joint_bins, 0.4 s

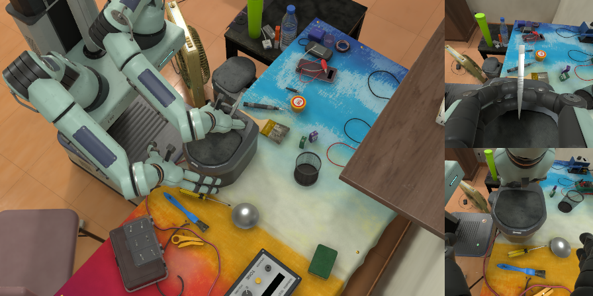R joints 6 24 -9 100 5 75 -48, 560 -218 898, 0 64 -77, 100 -1 0, 152, tips 0 -119 156, 15 118 160, -15 119 160. L joints -70 77 -63 75 -145 -97 56, 562 16 860, 0 67 -74, 99 8 8, 0, tips 0 14 158, 15 -8 159, -15 -8 159. Torso joints 367. Camera 1104 -688 2341, -30 35 -89, 82 58 -4

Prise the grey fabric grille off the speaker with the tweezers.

128 128 128 128 128 128 128 255 128 128 128 128 128 128 128 128 128 128 129 129 127 129 127 129 0 128 128 128 128 128 128 128 128 128 128
